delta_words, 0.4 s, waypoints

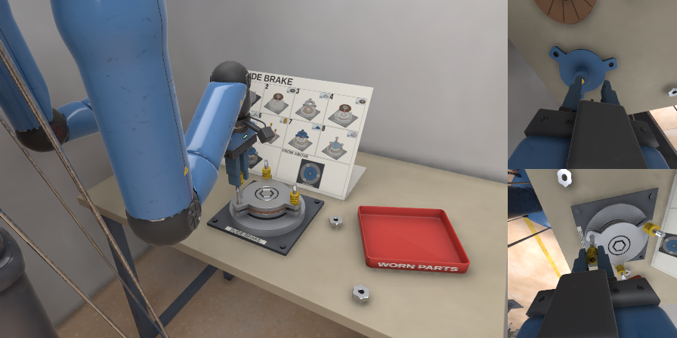R -55 444 699, 0 100 0, 52 0 85, 21. L -284 497 965, 0 100 0, 47 0 -88, 38. Base. Camera 586, -2 52 85, 100 4 0

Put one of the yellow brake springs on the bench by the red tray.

R right 115 down 5 near 74 tipaway 0 close 21 L right 134 up 46 near 68 B500500500
